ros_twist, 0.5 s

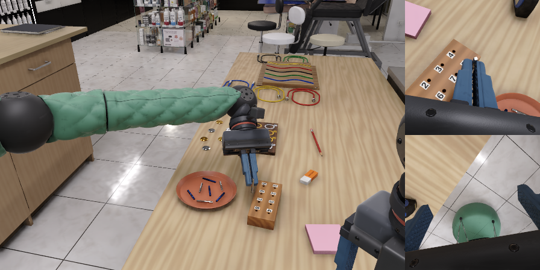R 821 -145 208, 0 0 -100, 0 -100 0, 110. L 981 239 83, -41 -69 -59, -86 50 0, 4. Camera 530 -210 547, 50 72 -48, 81 -58 -2

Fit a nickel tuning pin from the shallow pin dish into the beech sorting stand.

right_twist: {linear: {x: 0.000, y: -0.001, z: 0.000}, angular: {x: 0.00, y: 0.00, z: 0.00}}
right_gripper: {position: 0.110}
left_twist: {linear: {x: 0.009, y: -0.082, z: -0.017}, angular: {x: 0.00, y: 0.00, z: 0.00}}
left_gripper: {position: 0.000}
